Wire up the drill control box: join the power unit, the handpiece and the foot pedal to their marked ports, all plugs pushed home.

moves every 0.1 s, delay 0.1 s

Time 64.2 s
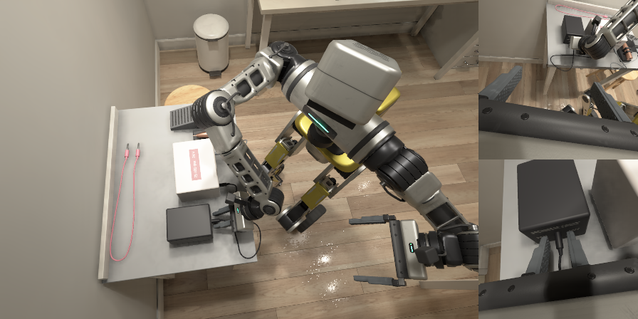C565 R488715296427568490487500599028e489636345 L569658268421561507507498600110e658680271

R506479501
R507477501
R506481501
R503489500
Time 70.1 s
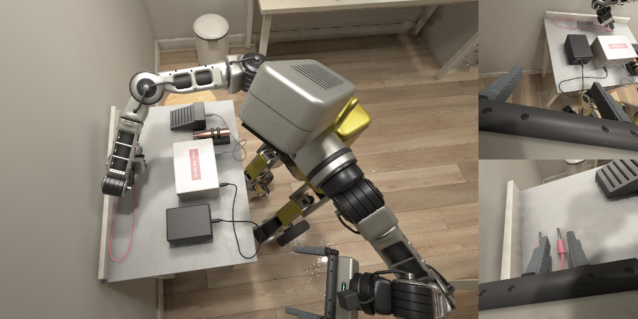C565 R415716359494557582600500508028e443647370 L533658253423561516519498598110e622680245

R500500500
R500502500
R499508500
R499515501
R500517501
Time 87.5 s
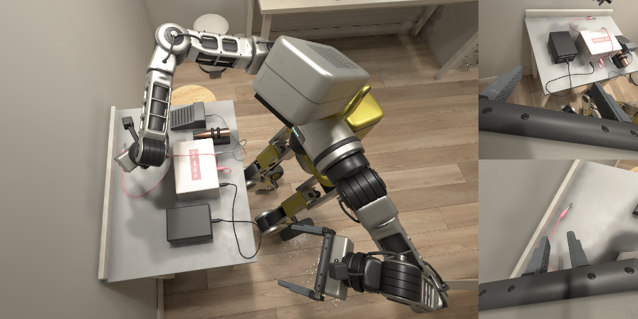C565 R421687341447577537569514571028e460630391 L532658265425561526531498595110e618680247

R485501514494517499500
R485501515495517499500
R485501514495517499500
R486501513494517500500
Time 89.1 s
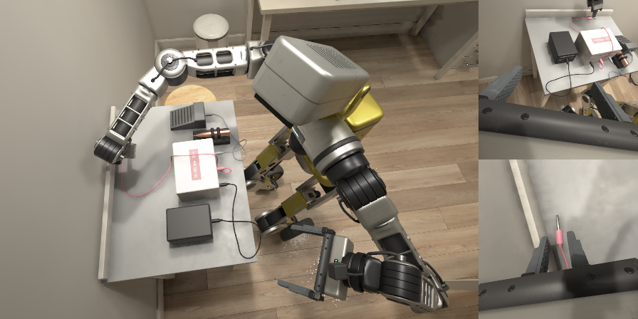C565 R404717357476587544597524505028e457651390 L532658265425561526531498595110e618680247

hold
hold
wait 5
R497507501500503500494
R494514502500505500500
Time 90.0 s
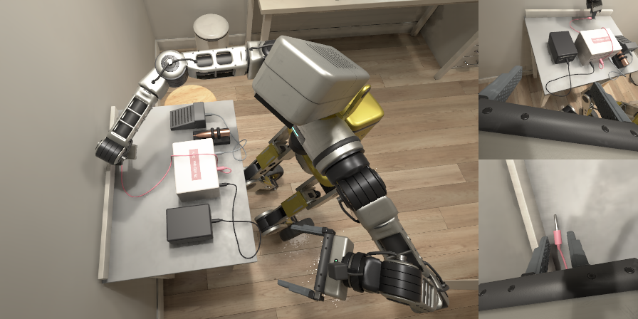C565 R403717357476587544597524504028e457652389 L532658265425561526531498595110e618680247

R495517501500504500500
R496514500
R496511501
R497507502501500499478
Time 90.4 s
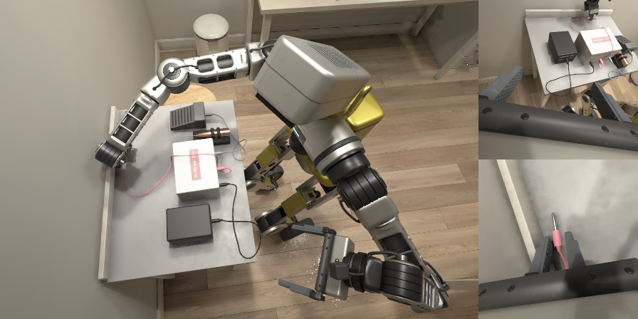C565 R402723357477587544597526500022e457655387 L532658265425561526531498595110e619680247

hold
R498504503
hold
hold
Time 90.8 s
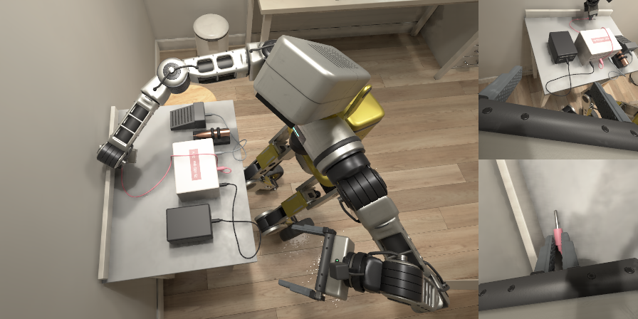C565 R402723357476587544596526501011e457655387 L532658265425561526531498595110e619680247

hold
R498489502
R499472502
R501457502501498498500
R504456500500496499500
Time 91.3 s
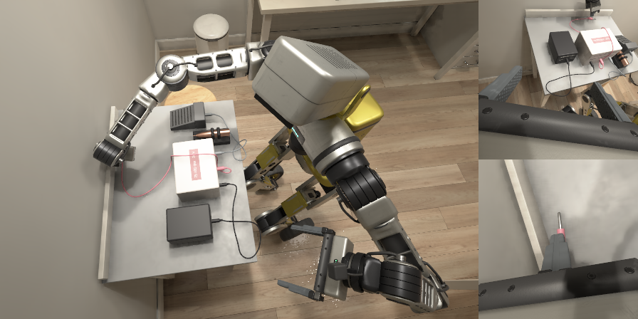C565 R402713358477586545597525503000e457649389 L532658265425561526531498595110e618680247

R504477498
hold
R500500500500500499500
hold
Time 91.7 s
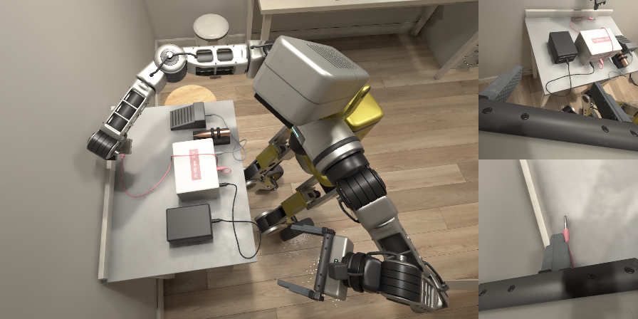C565 R403707357477587544597523505000e457646391 L532658265425561526531498595110e618680247

hold
R500512501496501499522
R499524501492503498500
R499528502492503498500
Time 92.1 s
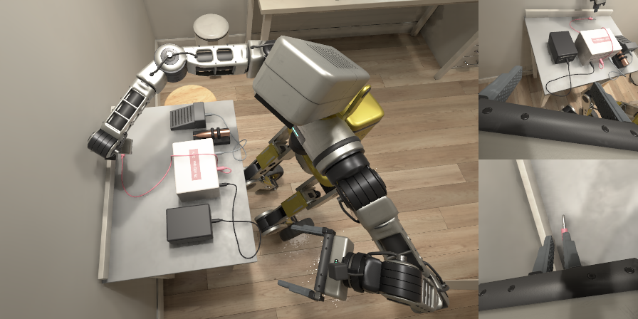C565 R403712358479589540598522502022e456648393 L532658265425561526531498595110e618680247

R499524501494502499500
R498519500496501499500
R497515500
R497509501
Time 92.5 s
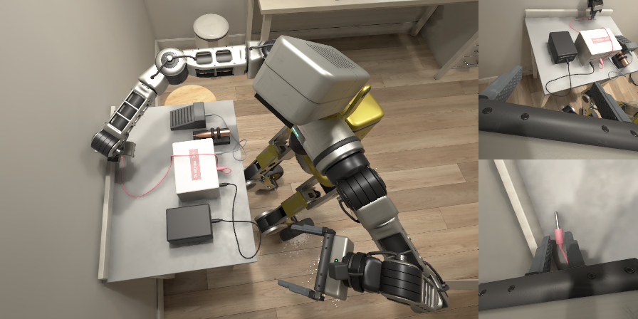C565 R402720358480592534598521499022e456653394 L532658265425561526531498595110e619680247

hold
hold
R499502502
R499502502501500499504
R499502502502496500500
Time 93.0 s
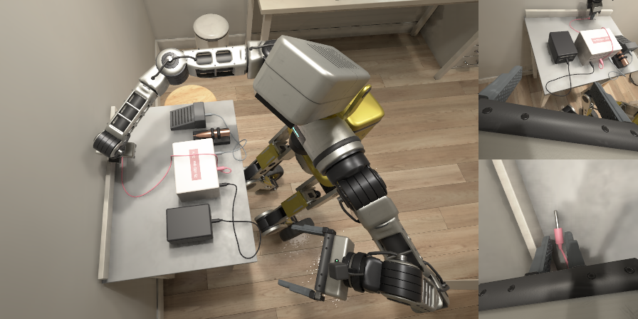C565 R402721358479592533598522500022e456653395 L532658265425561526531498595110e618680247

R500501501503493501500
R501500500503491501500
R500501500502492502500
R499505501501495502500
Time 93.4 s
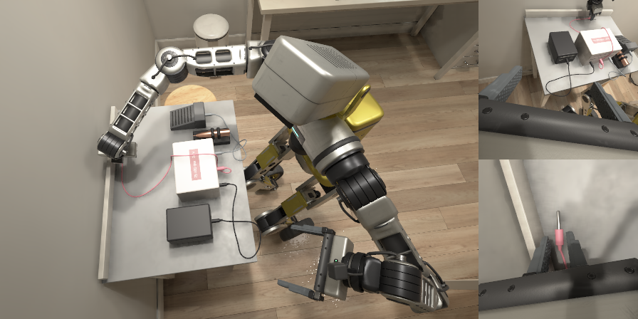C565 R402722358473590534596524511026e456652397 L532658265425561526531498595110e618680247

R498508500
R499507500
hold
R500502500
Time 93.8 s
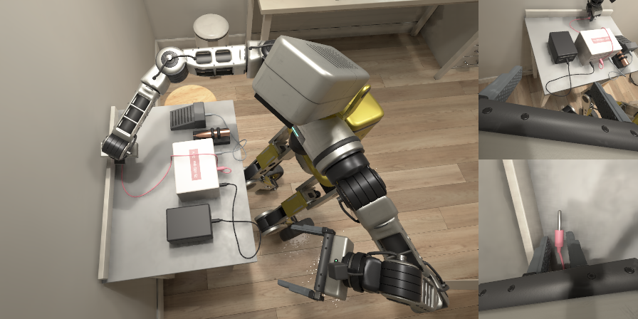C565 R401724358471590534596525514026e456653397 L532658265425561526531498595110e618680247

hold
R500502500500500500474
hold
hold
hold
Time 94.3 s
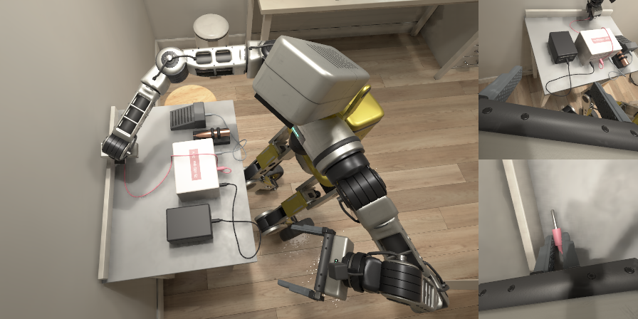C565 R401724358471590534596526514012e456653396 L532658265425561526531498595110e618680247

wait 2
R505499503499502496500
R511497505499505493500
R517496507499507491500
R520497507498508489500
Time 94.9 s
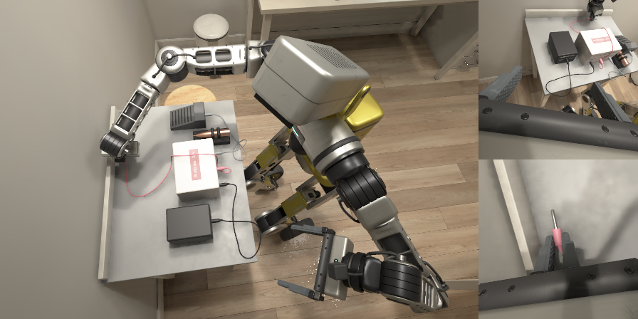C565 R406723360481592534598517508012e456653398 L532658265425561526531498595110e618680247

R520499508498508488500
R518501507498508490500
R513503505498506493500
R509504503498504495500
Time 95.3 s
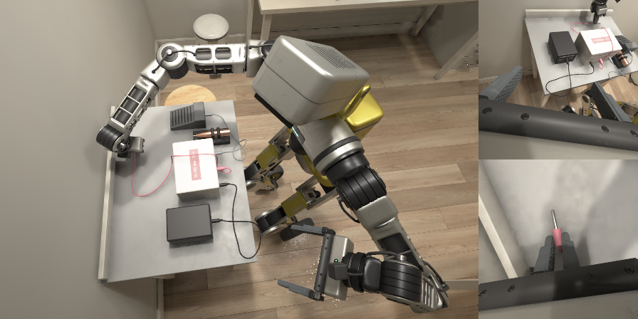C565 R413723363498595532600503497012e456654401 L532658265425561526531498595110e618680247

R505503502499502497500
R502501501500501499515
hold
hold
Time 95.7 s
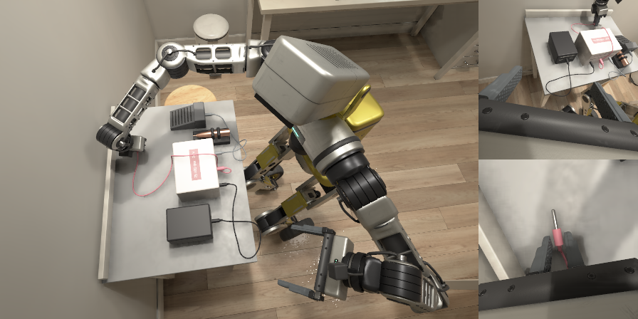C565 R415724364502595532600500495027e456654402 L532658265425561526531498595110e618680247

hold
R499499500501500500500
R499499500504500500500
R500499500508500499500
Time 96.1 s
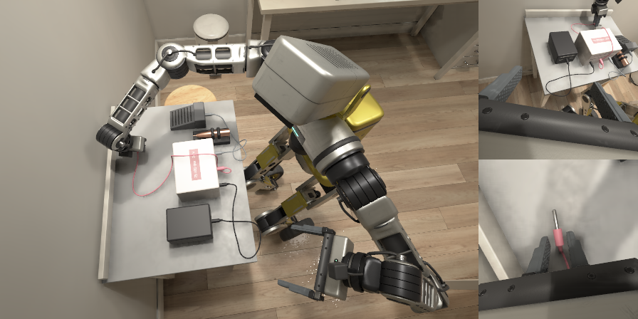C565 R414724364502594534600500494027e456654400 L532658265425561526531498595110e618680247

R500498501512500499500
R500497502515500499500
R500497502516500499500
R501497501516499499500
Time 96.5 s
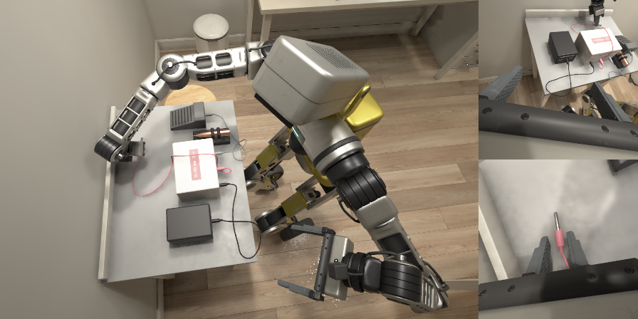C565 R414723364503585553600500494027e457656388 L532658265425561526531498595110e618680247

R501496501515499499500
R500496501513500499500
R500498501510500499500
R500498500507500500500
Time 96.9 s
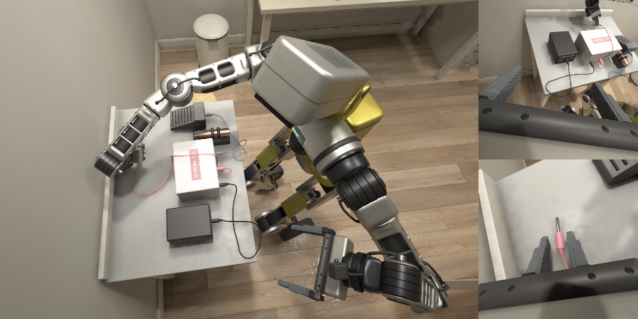C565 R415721365504573568600499495027e461660376 L532658265425561526531498595110e618680247

R500499500
R500500500501500500500
hold
hold
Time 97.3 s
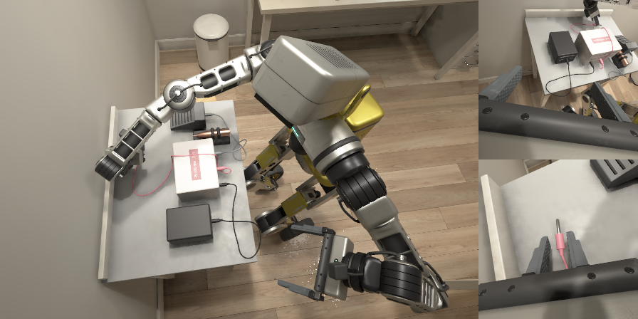C565 R415721365504571571600500495027e462661374 L532658265425561526531498595110e618680247

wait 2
R500506500500501500500
R501511500501502500500
R501508499
R500503500
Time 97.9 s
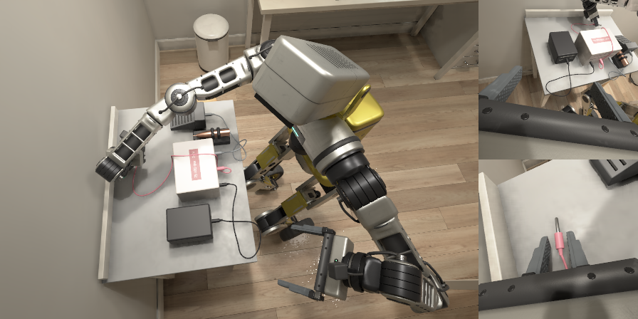C565 R415724365505570571600500493027e464664371 L532658265425561526531498595110e618680247

hold
R500500500500500500472
hold
hold
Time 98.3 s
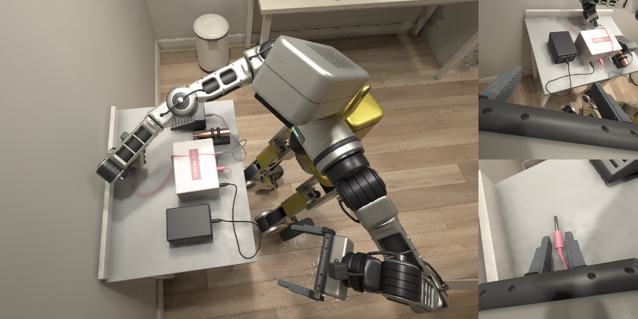C565 R415724365505570571600500493013e464664371 L532658265425561526531498595110e618680247

hold
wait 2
R500486500
R500471500
R502459500499498500500
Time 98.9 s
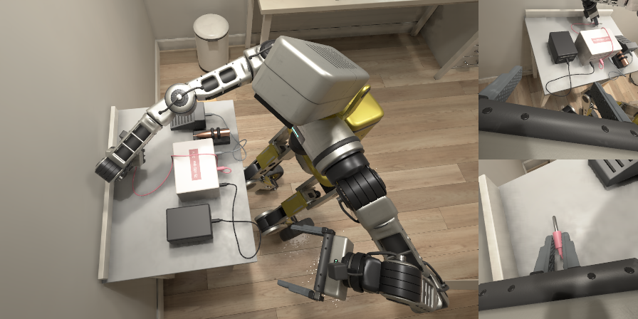C565 R415718364505570571600500493012e462660374 L532658265425561526531498595110e618680247

R504455499500495500500
R507459498500489500500e494460522
R510469498500485500500e497461521
R512482498500484499500
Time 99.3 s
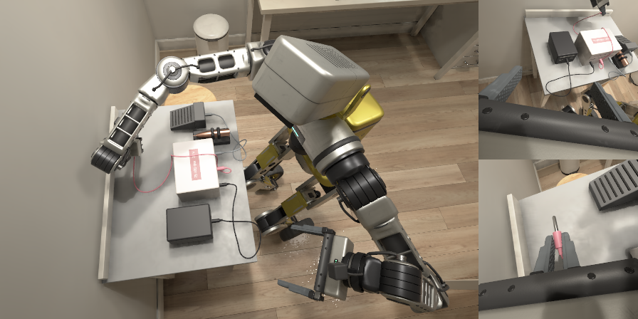C565 R418701364493571570600501509012e458643384 L532658265425561526531498595110e619680247

R512493497500483499500
R511498496500483500500
R511500496500483500500
R511500496500483499500
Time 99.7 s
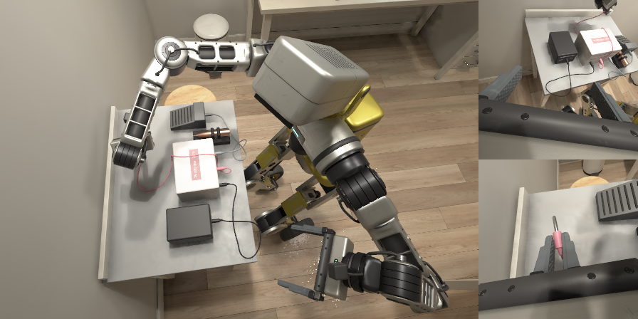C565 R423699362475571566594501534012e458637391 L532658265425561526531498595110e618680247

R512500496501483499500
R512500496500482500500
R511500496500483500500
R511500495500484500500
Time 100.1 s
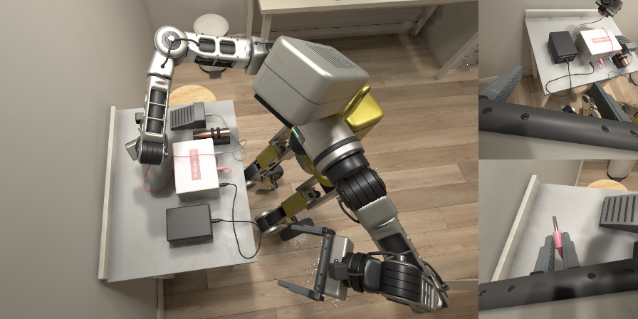C565 R428699361459571558581500558012e458634396 L532658265425561526531498595110e618680247

R510500495500485500500
R508500497500489500500
R506500498500493500500
R503500499500496500500
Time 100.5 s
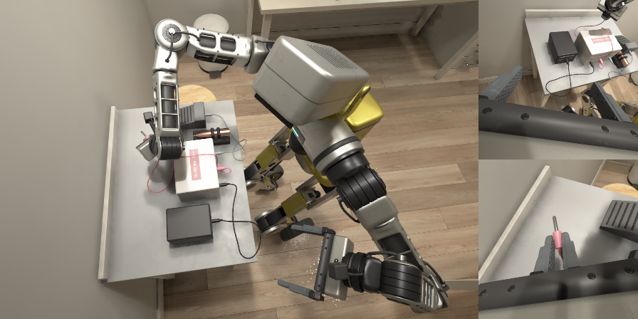C565 R432699359449570550570500572012e458632398 L532658265425561526531498595110e618680247

hold
hold
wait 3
R499500499
hold
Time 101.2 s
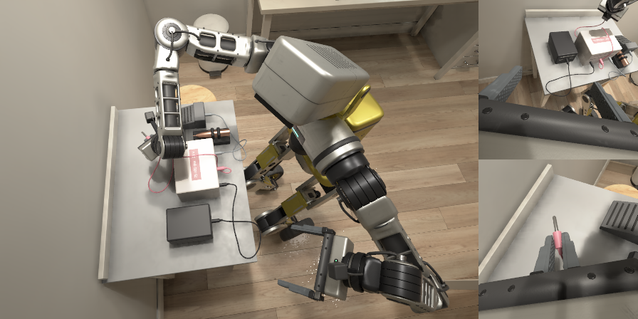C565 R432699359448570549569500572012e458632398 L532658265425561526531498595110e618680247

hold
hold
B497500500
B488500500
B476500500
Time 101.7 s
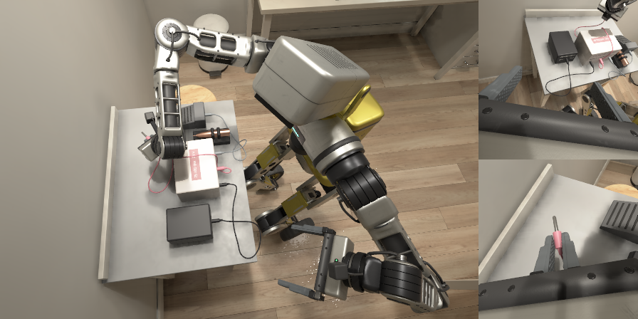C565 R433699360449570549569500572012e460632399 L533658266425562526531498595110e620680247

R501499501 B464500500
B453500500
B445500501
B439500501
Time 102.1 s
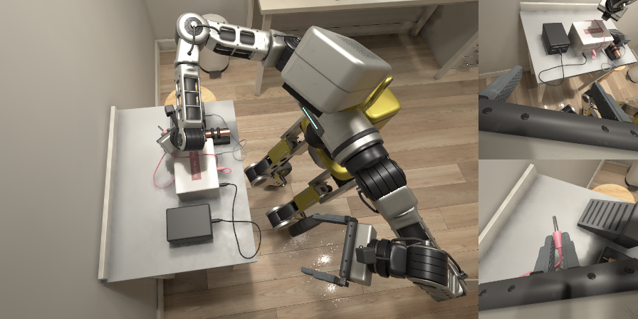C565 R451699368448570549569500572012e478632407 L551658274425561526531498595110e638680256

B437500500
B437500500
R500500500 B440500500
B446500500
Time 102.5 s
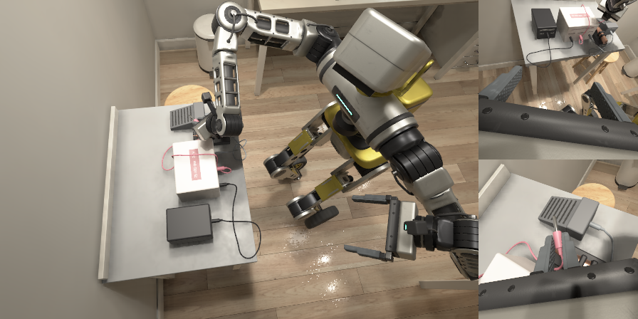C565 R476699380448570549569500573012e503632419 L576658286425561526531498595110e663680267

B454500500
B464500501
B475500501
B487500500
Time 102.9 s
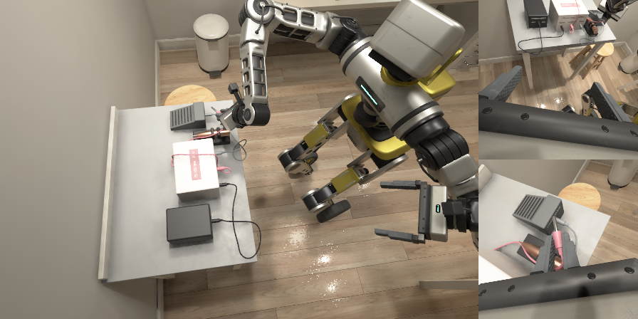C565 R491699387448570549569500573012e518632426 L592658293425561525530498595110e678680275

hold
hold
hold
hold
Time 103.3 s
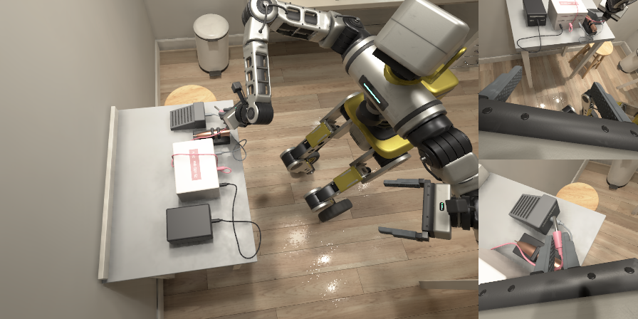C565 R492699387448570549569500572012e518632426 L592658294425561525531498595110e679680275

hold
hold
R504500499500495500500
R508500497500489500500
R511500496500485500500
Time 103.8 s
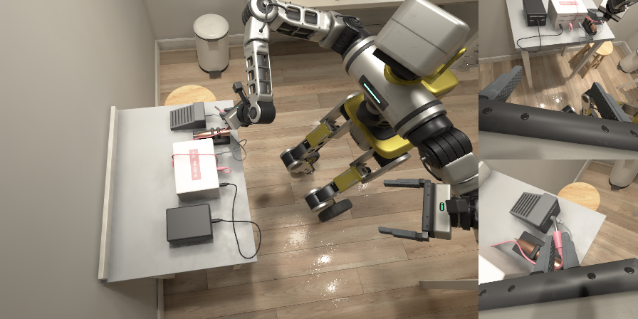C565 R493699386445570544563500578012e519631428 L592658294425561525531498595110e679680275

R513500495500483500500
R514500494500482500500
R515500494500482500500
R515500494500481500500
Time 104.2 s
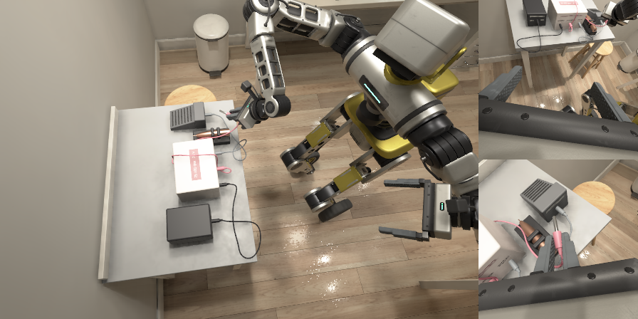C565 R500699384434570528540501592012e519629432 L592658294425561526531498595110e679680275

R515500495500481500500
R515500494500482499500
R515501494500482500500e503495508
R514506493500481500500e502497506
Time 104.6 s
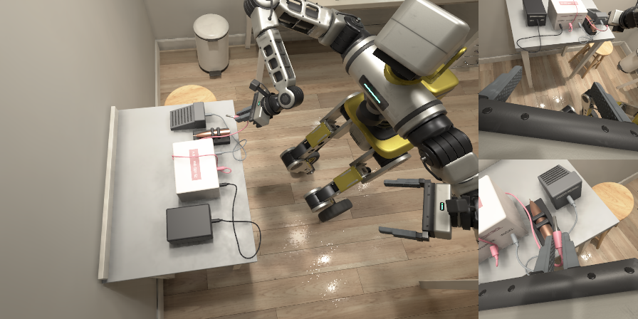C565 R506699382429570508512500599012e520627436 L592658294425561526531498595110e679680275

R514513494500482500500
R510525495500485500500
R506534496500489500500
R502532498500494500500
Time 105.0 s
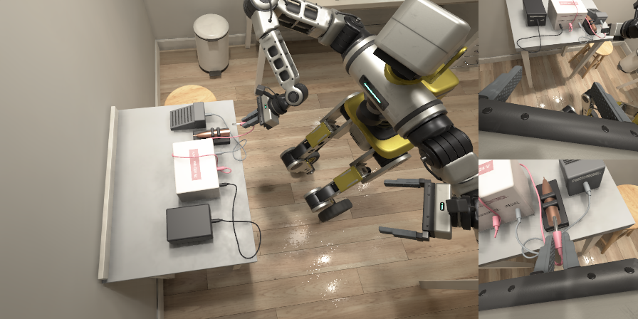C565 R511709379429570492489500599012e518633436 L592658294425561525531498595110e679680275

R499524499e496513493
R499513500
hold
hold
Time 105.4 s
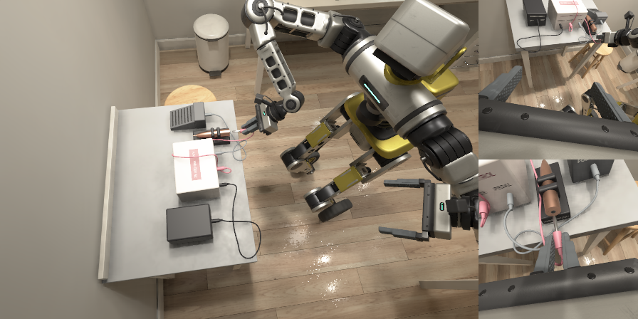C565 R511716379429570491488500599012e517637434 L592658294425561525531498595110e679680275

hold
R496500499
R494500499500500499500
R495499500
R498499500
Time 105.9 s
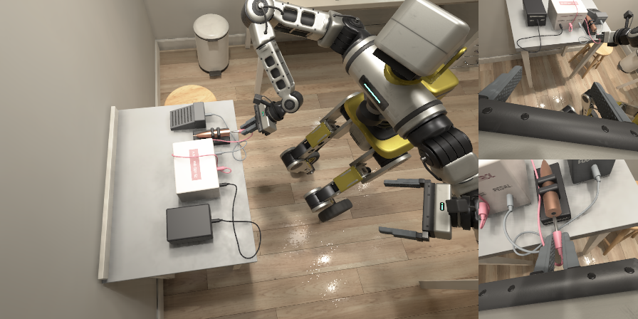C565 R509716379430571491488500599012e518636436 L592658294425561525531498595110e679680275

hold
hold
R499501500
R498501499501500501500
R496500499
